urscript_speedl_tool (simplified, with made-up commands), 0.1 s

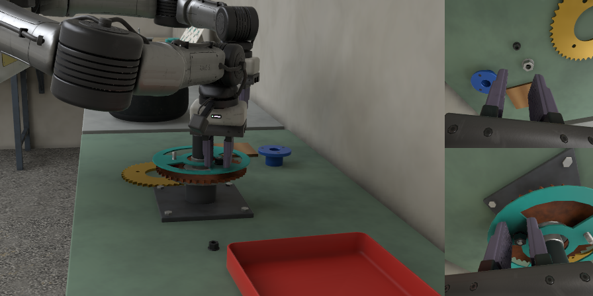R 1 309 1047, 2 100 7, -99 1 15, 23. L 33 257 1288, 0 100 0, -95 0 32, 30. Base. Camera 418, 1 27 96, 100 -3 0

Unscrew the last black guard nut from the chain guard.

right: speedl(in_tool([0.003, 0.006, 0.000, 0.01, 0.00, 0.19]), a=5)
right: rq_move(236)
left: speedl(in_tool([0.000, 0.000, 0.000, 0.00, 0.00, 0.00]), a=5)
left: rq_move(174)
set_base([0.000, 0.000, 0.00])
